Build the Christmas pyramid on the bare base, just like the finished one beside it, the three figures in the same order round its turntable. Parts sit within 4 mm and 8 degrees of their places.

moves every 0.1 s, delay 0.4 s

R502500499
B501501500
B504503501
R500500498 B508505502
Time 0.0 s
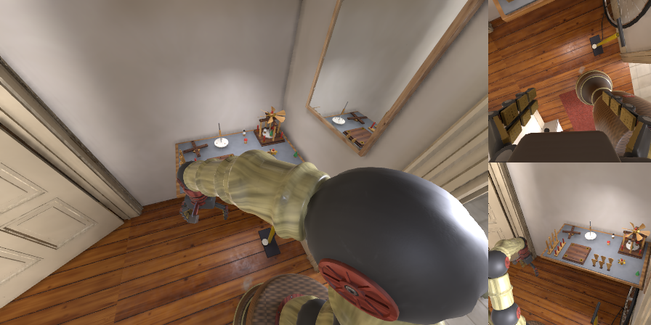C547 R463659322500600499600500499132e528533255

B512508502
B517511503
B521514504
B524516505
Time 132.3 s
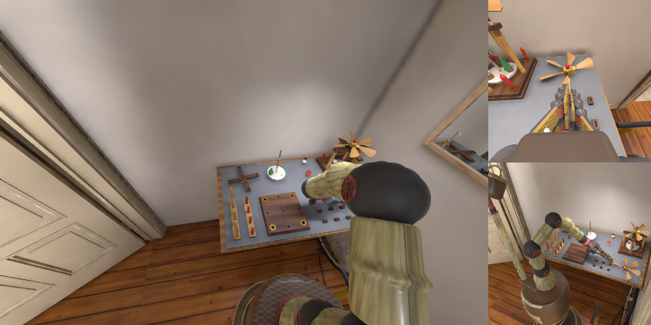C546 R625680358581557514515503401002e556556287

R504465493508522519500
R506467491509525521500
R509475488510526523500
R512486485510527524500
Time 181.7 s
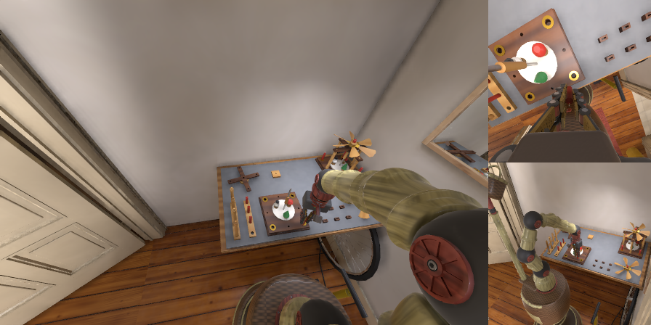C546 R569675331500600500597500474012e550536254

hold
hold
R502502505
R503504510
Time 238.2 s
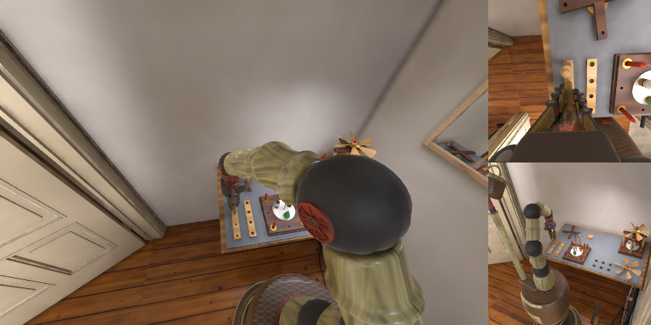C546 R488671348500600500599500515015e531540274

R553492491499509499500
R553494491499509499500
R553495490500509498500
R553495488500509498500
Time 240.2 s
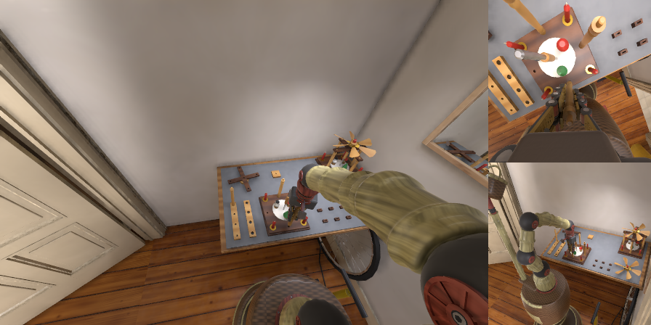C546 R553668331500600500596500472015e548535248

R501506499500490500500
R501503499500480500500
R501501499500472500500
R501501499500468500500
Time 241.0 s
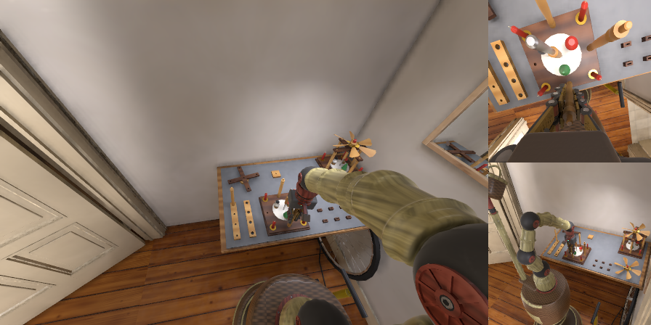C546 R553671331500600500600500498015e548535251

R501502499500476500500
R501503499500483500500
R501504499500490500500
R500504499500495500500
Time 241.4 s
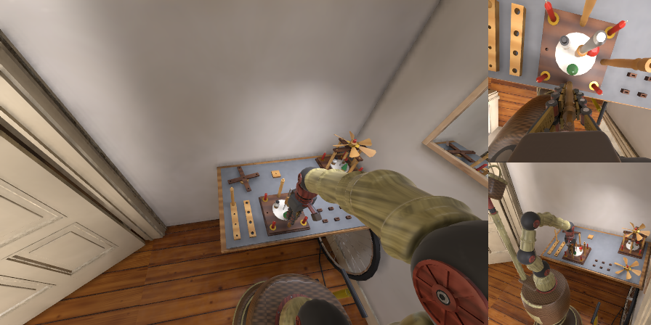C546 R554672331500600499589500545015e548535251

R500502499500498500500
hold
hold
R501501499500500500519
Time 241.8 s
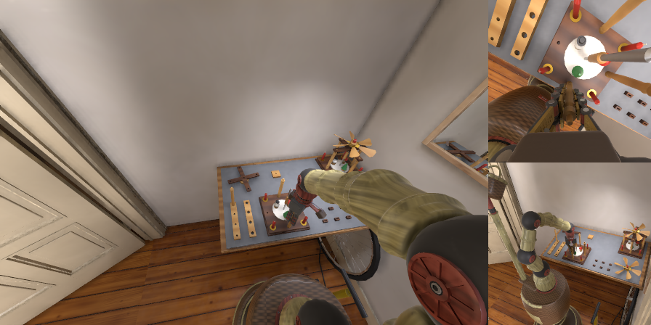C546 R554674331500600500574500568015e548536253

hold
Re499503498
hold
hold
hold
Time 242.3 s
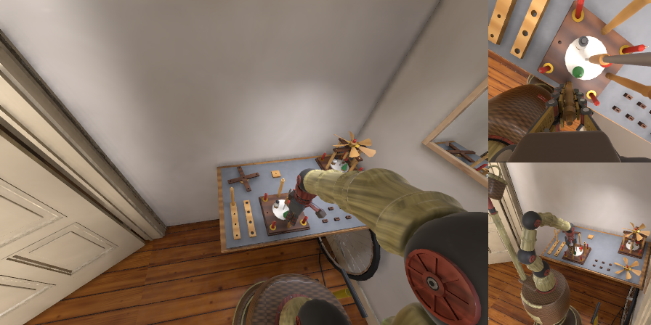C546 R554674331501600499572500570015e548536254

hold
hold
R501493499
R500485499
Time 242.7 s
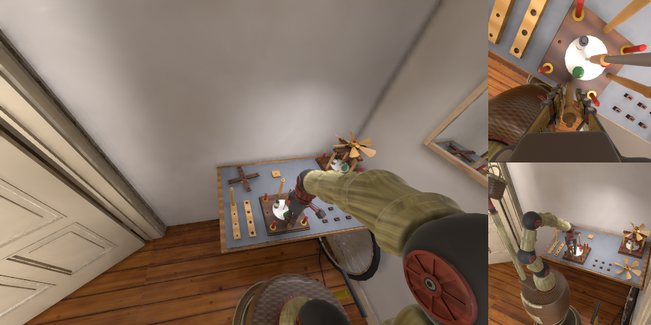C546 R554675331501600499572500569032e548536253

R499477500
R497472502500501500500
R488471507500503500500
R476475513500506501500
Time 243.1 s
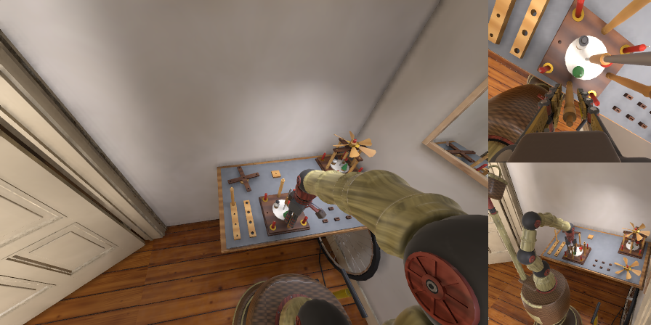C546 R554674331501600499572500569034e548536252

R465480518500508501500
R457483521500510501500
R453484520500512501500
R452485520500513501500
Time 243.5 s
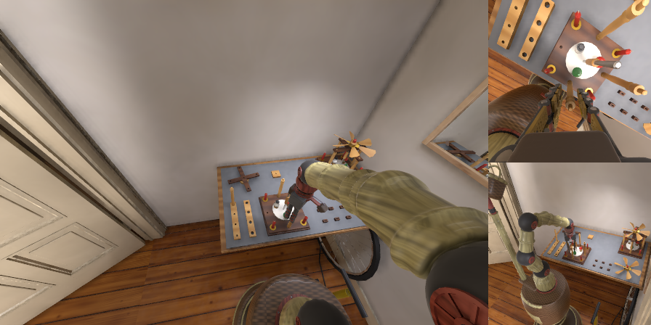C546 R550662334501600500574500567034e547534247

R452485519500513501500
R452486520500512501500
R452486520500512501500
R452486520500513501500
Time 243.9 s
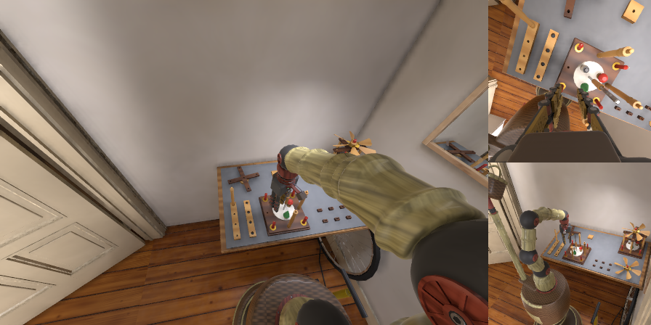C546 R531655342501600500584499554034e546534254

R453486519501513502500
R454488518501512502500
R460491516500510501500
R467495514500509501500
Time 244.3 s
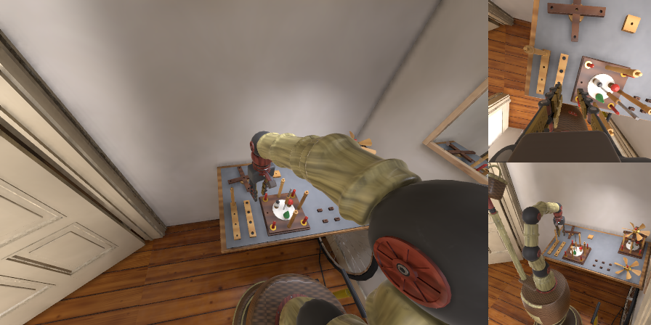C546 R513650350502600499592499540034e542534261

R476502510500507501500
R484512506501504501500
R492522503501502501500
R498533500
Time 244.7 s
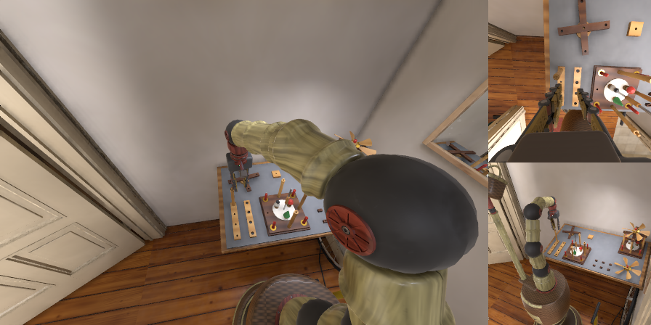C546 R491645359502600499598499522034e533537273

R501539499
R501542499
R501539499
R501534498
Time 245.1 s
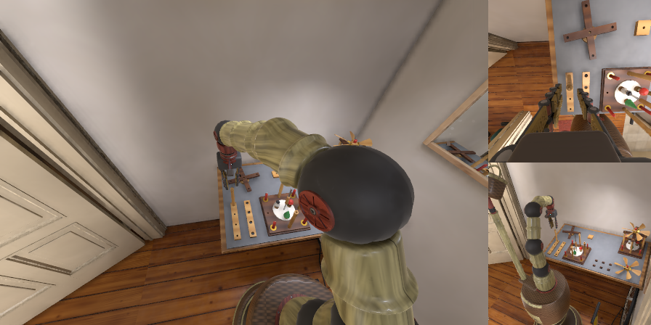C546 R485651361501600499599499516034e530539277

R501525498
R501515498
R502507499
R501502499
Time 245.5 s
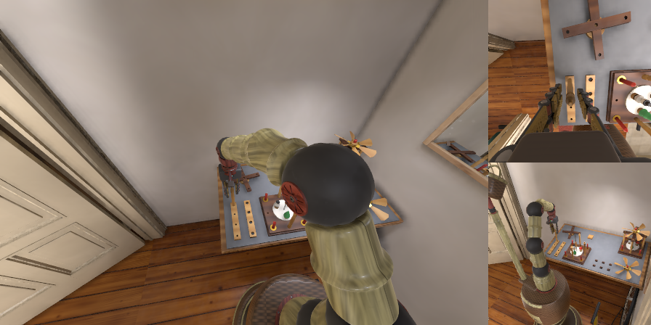C546 R485669361501600499599499516034e527543283

hold
hold
hold
R501498499500500500466
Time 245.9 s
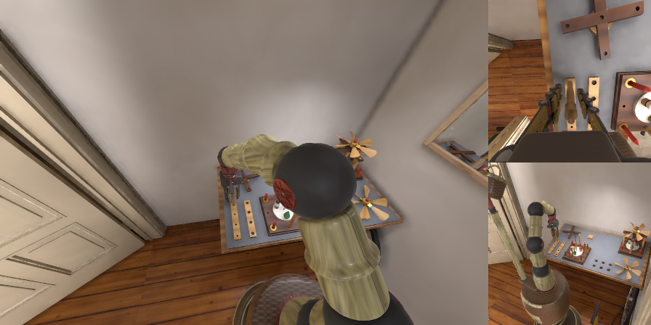C546 R485677361501600500599499516034e525546286

hold
hold
hold
hold
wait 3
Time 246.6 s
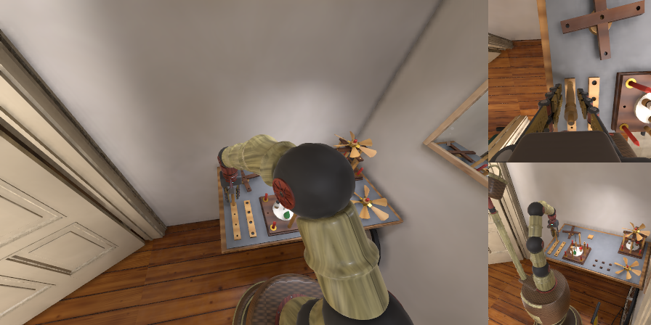C546 R485677361501600500599499516033e525546286

hold
hold
hold
hold
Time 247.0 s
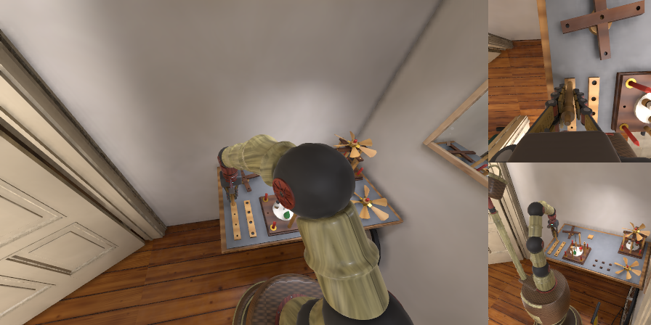C546 R485677361501600500599499516016e525546286

R501495499
R501489499
R501484499
R502482499
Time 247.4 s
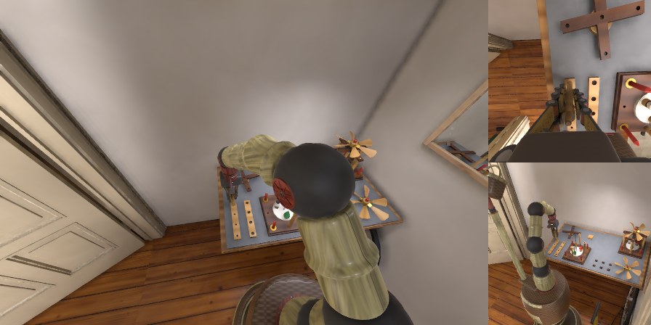C546 R485677361501600499599499516015e525546286

R506480498500502501500
R514479495500504500500
R525481491500507500500
R537484488500510500500
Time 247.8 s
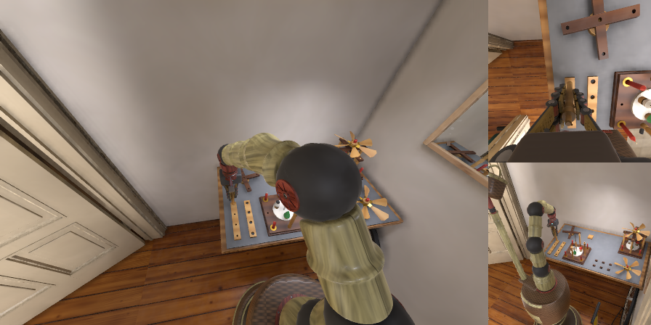C546 R485673361501600500599499516015e526545285

R546488486500512500500
R550491484499514499500
R551493484499514499500
R549495485500513499500
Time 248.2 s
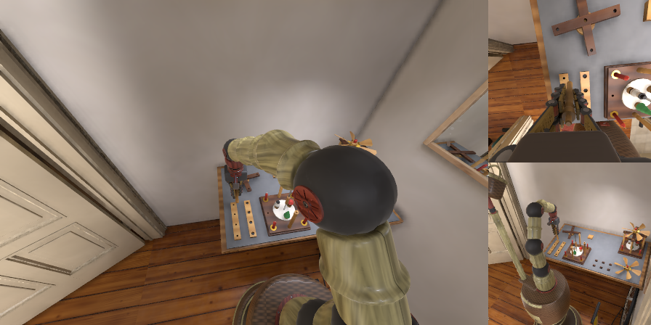C546 R493665359500600500600500508015e531541279

R544497486500512499500
R538500488499510499500
R529505491499508499500
R520511494500506499500
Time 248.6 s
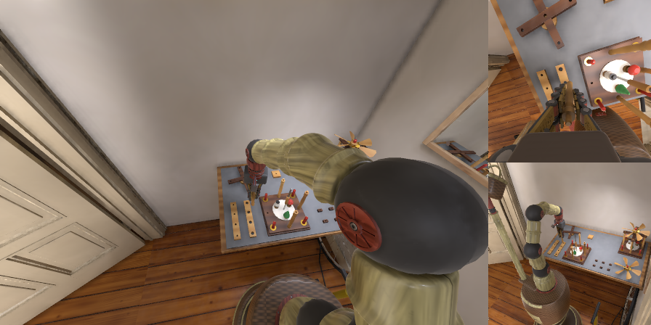C546 R513662353499600500599501488015e539537269

R512514496
R506512498500501499500
R503508499
hold
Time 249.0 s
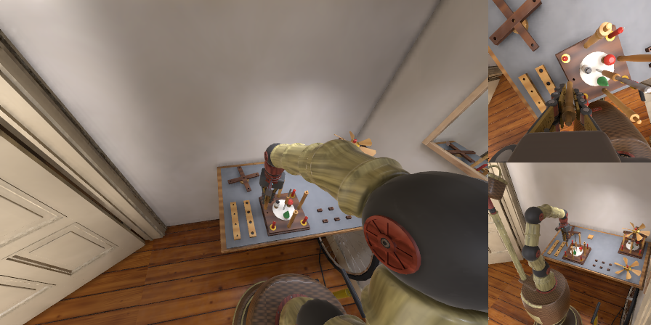C546 R527664349499600499597500474015e543536264

hold
hold
hold
R500502499
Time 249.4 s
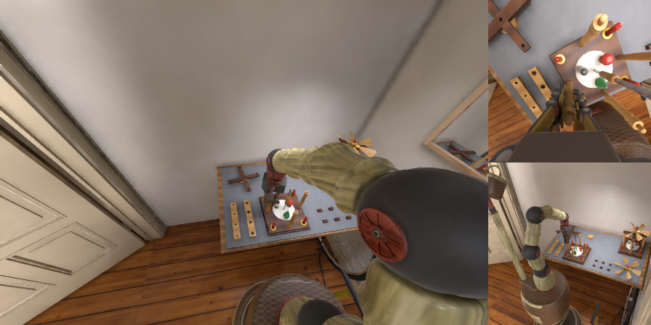C546 R529669348500600499596499472015e544537266

R500505500500498500500
R501505500500490500500
R501503499501480500500
R501501498501472500500
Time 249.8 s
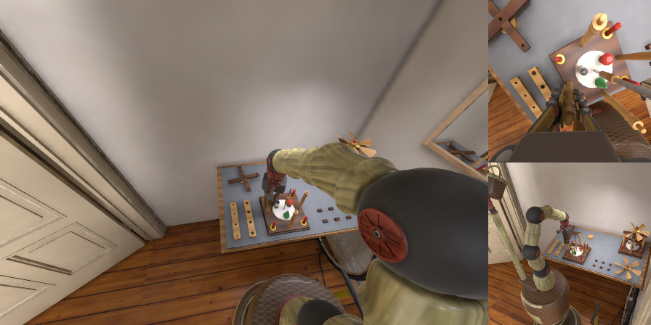C546 R529669348500600499596499472015e544537266

R501500498500468500500
R501500499500468500500
R501501499500468500500
R501502499500469500500
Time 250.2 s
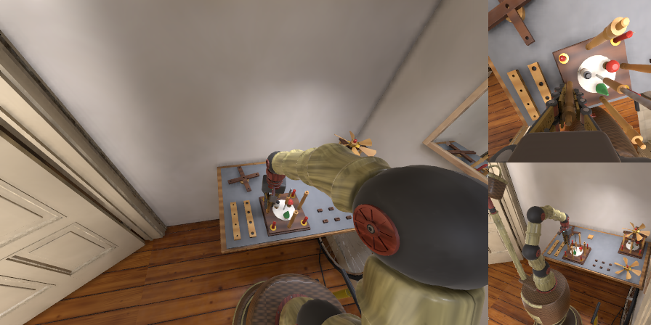C546 R529671348501600500600499493015e543537267

R501502499500470501500
R501502499500476501500
R500503498500482500500
R500504498500489500500
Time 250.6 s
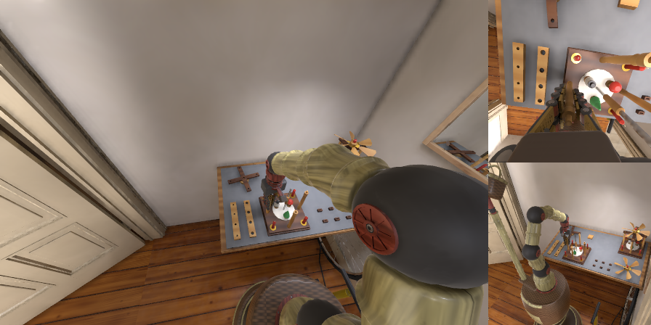C546 R529672349501600500592499540015e543538267

R500503499500495501500
R501502499
R501501499500500501500
hold
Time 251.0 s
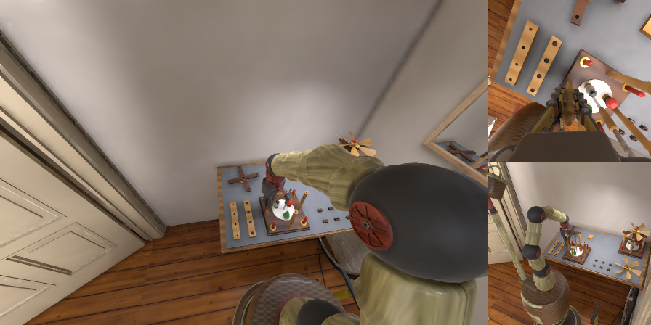C546 R529674348501600500573499568015e543538269

hold
R500501499500500501533
hold
hold
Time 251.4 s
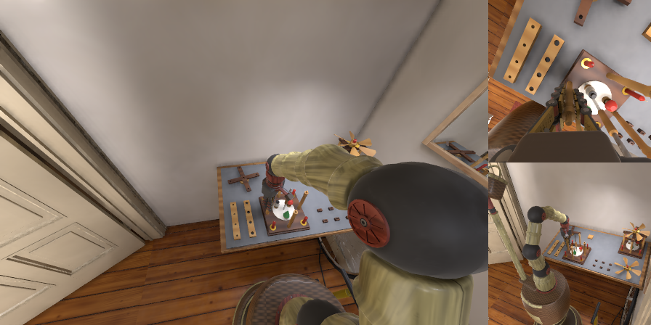C546 R529674349501600500572500570015e543538269

hold
hold
hold
hold
hold
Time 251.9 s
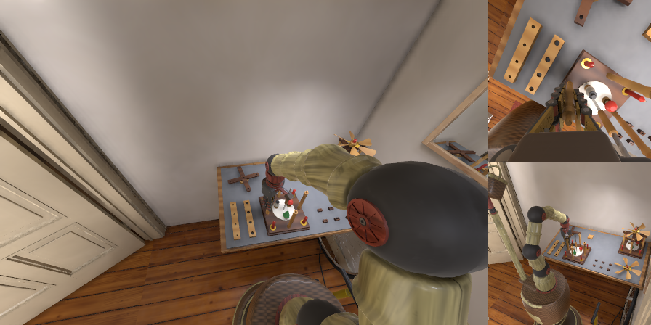C546 R529675349501600499572500570017e543538269

hold
R501498499
R501493499
R501485499
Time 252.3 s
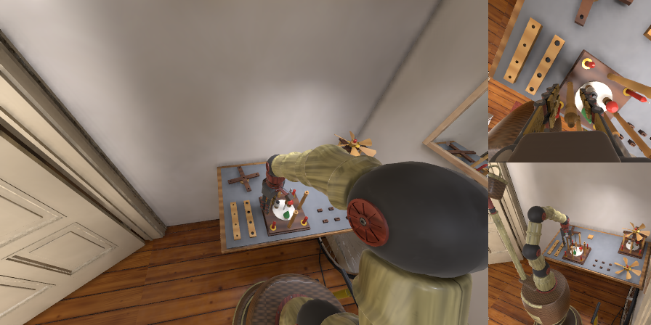C546 R529675348500600499572500570048e543538269

R500478499500501500500
R499475501
R493478507500503500500
R485487516500506500500
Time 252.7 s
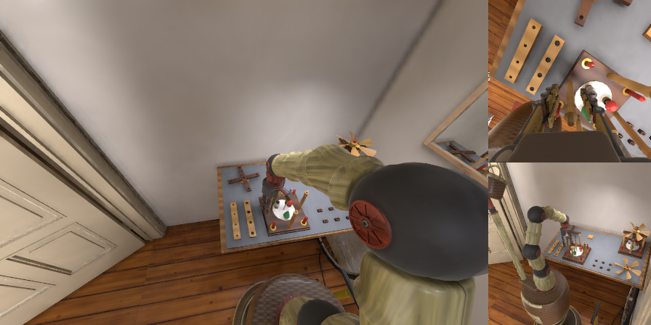C546 R529672348500600499572500570048e544538267

R479497527500509500500
R476504537500511500500
R475508543500512500500
R476510546500511501500
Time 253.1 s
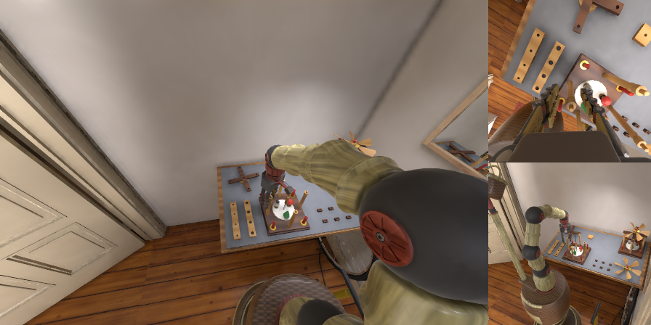C546 R527664351500600500574500567048e543536265

R477511546501511501500
R478512546501511501500
R479513543501510501500
R482514538501509500500
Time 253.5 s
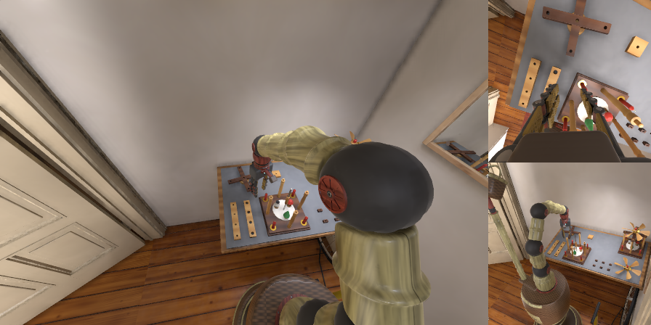C546 R516667367501600499584500554048e539540279

R486516531502507500500
R491518521502505501500
R495518510501503501500
R499514503
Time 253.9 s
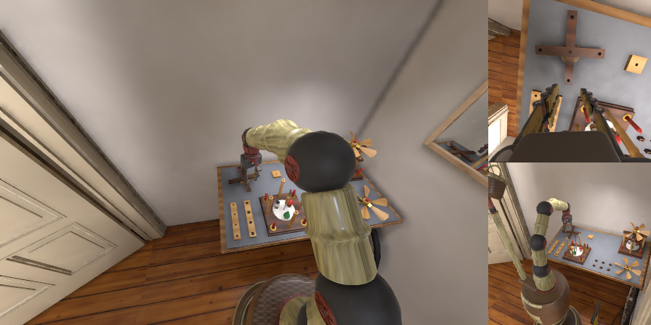C546 R505674388501600498592500539048e531552301

R501508500
hold
R501499499
R501498499501500500500
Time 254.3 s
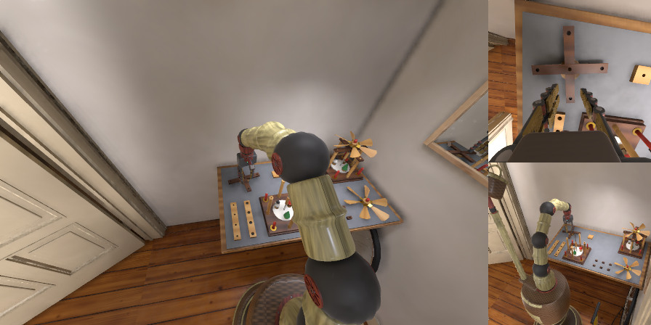C546 R502681394501600498594500534048e529557307

hold
hold
hold
R501506501500501500500
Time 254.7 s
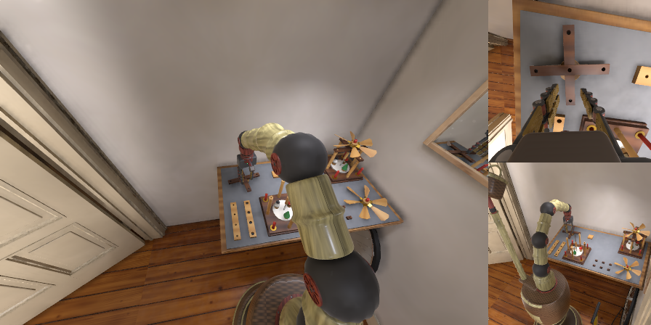C546 R502683394500600499594500534048e528558309

R501513502
R501518501500501500500
R501518501
R501515499
R501509499
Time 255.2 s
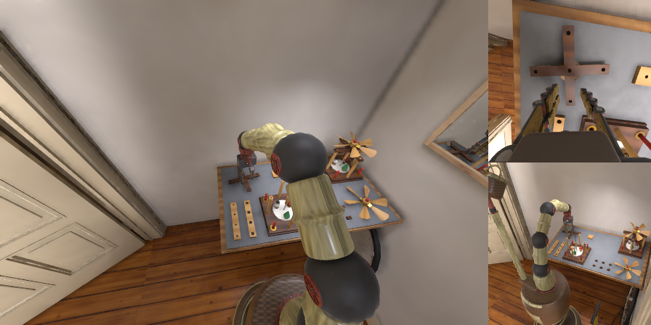C546 R502684395500600500594500534048e528559309

R501503499
hold
hold
hold
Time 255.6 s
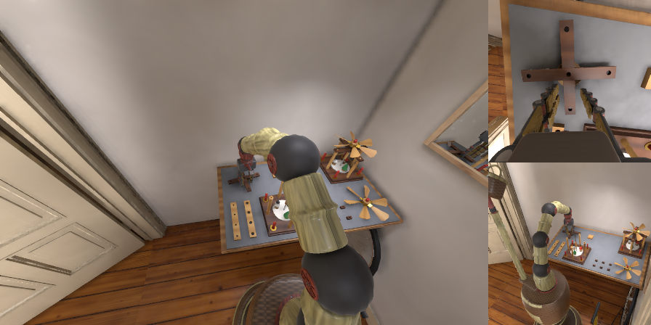C546 R502692395501600499594500533048e527562312

hold
R501498499500500501460
R501498499500500501460
R501498499500500500460
hold
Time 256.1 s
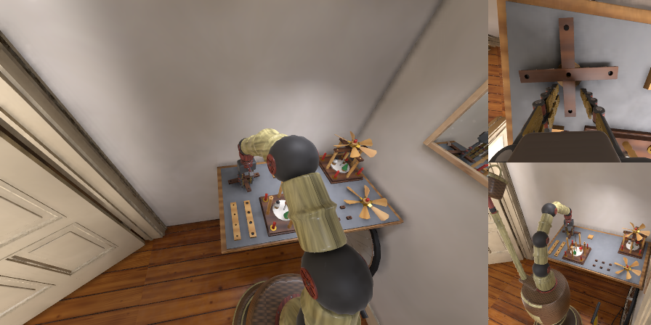C546 R502693395501600500594500533048e527563313

R500498499500500500460
R501498499500500500461
R501498499
hold
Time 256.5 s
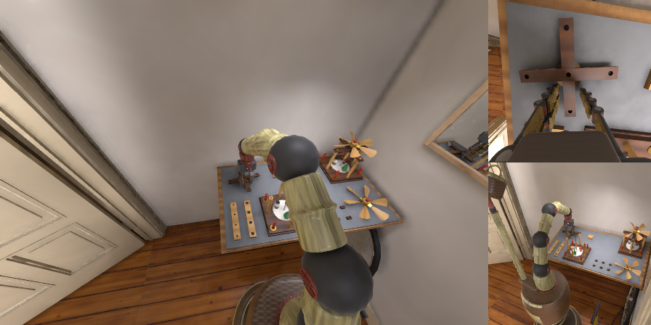C546 R502693395500600499594500533042e527563313

hold
hold
R501497499
R501491499
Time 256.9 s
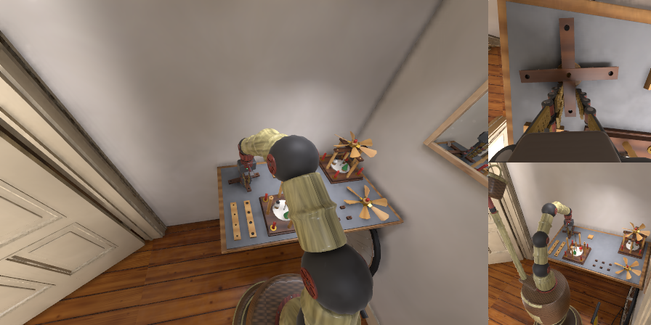C546 R502693395500600499594500533026e527563313

R502483498
R505474494501501500500
R510467488
R516461482500502500500
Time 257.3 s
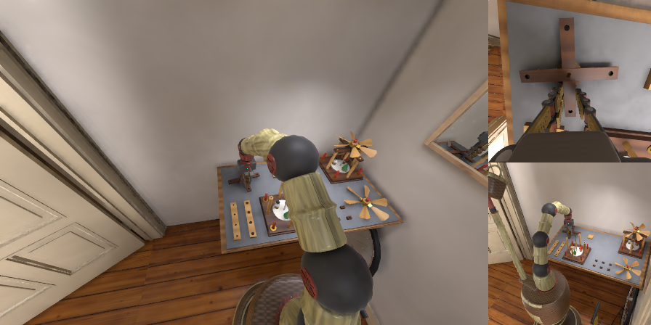C546 R502693395500600499594500533025e527563313

R521459477499503500500
R524459474499503500500
R524460474499503500500
R525460473499503500500
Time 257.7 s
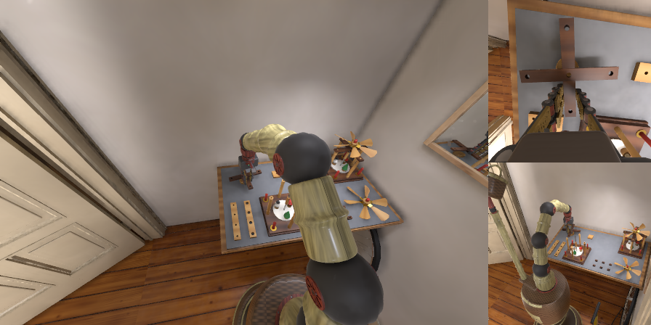C546 R505682392500600500595500532025e529557307

R525460473499503500500
R525461472499503499500
R526462471499503499500
R526465468499503500500
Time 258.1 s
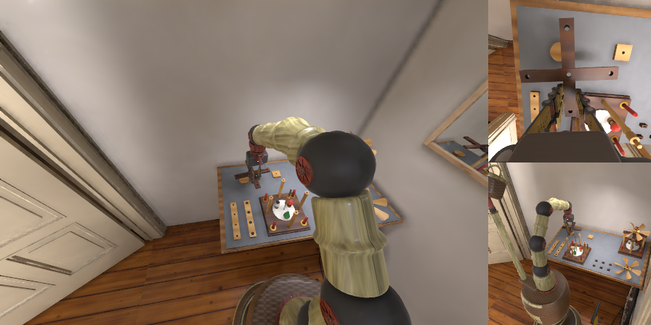C546 R516663381500600500596500527025e537544289

R527468466499503500500
R528472464500503499500
R528475462500503499500
R526478462499502500500
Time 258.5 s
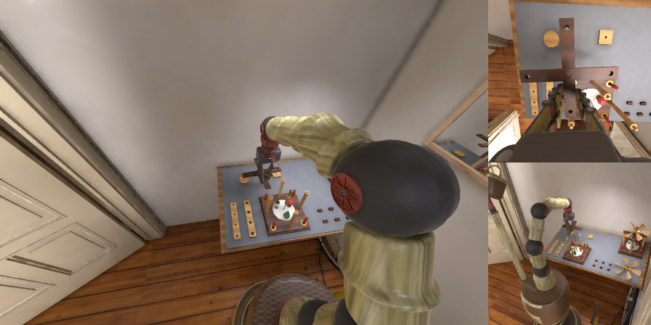C546 R525649370500600500597500523025e541538277

R525481464499502500500
R522487469499502499500
R518492474499502499500
R514500481
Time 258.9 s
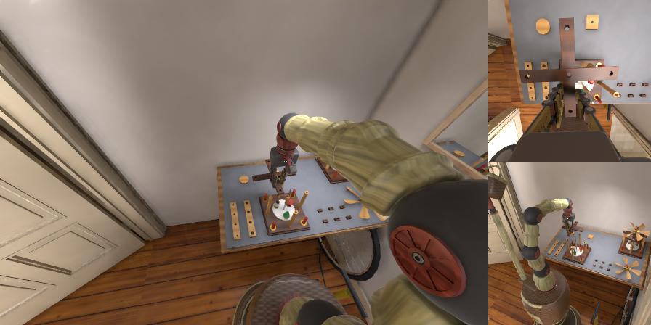C546 R536638355500600501598500519025e546533259

R510506487499501500500
R506509492
R503508497
R501505498
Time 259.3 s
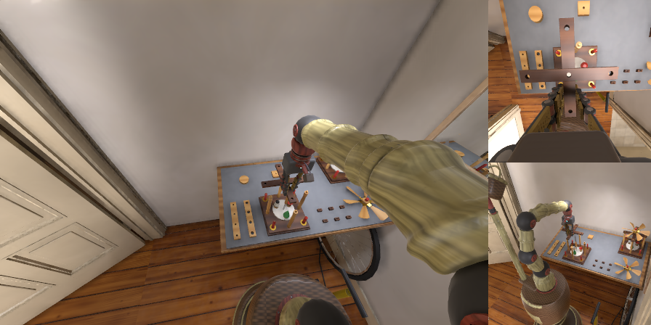C546 R544634344500600500599500516025e547531245

hold
hold
hold
R508500500501500500500
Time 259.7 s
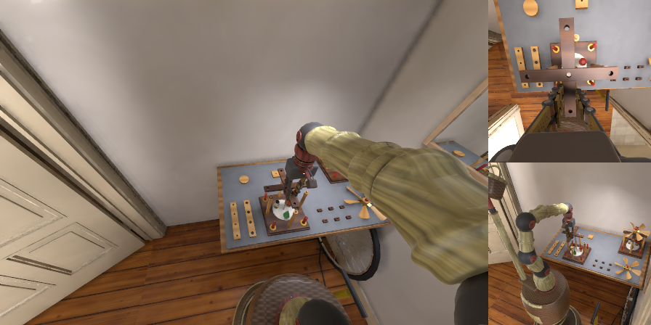C546 R546638341500600499599500515025e547532243

R515501501
R516502501
R512502500
R506501499
